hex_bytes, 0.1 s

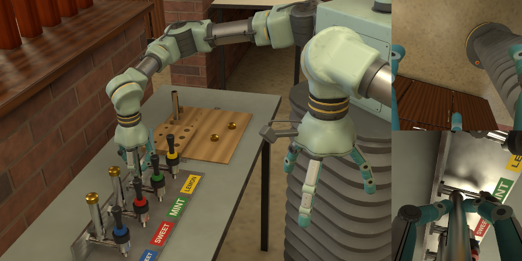R -213 737 1058, 0 100 0, 83 0 -56, 16, tips 0 -15 146, 14 8 146, -14 9 146. L 178 496 621, 0 100 0, -50 0 87, 142, tips 0 82 147, 71 -41 147, -71 -41 147. Base. Camera 849, -3 51 86, 100 6 0

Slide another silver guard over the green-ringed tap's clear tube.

7FC801804800800800FE0800800800800800800800800800800800800800800800000800800800800800800800800800800800800
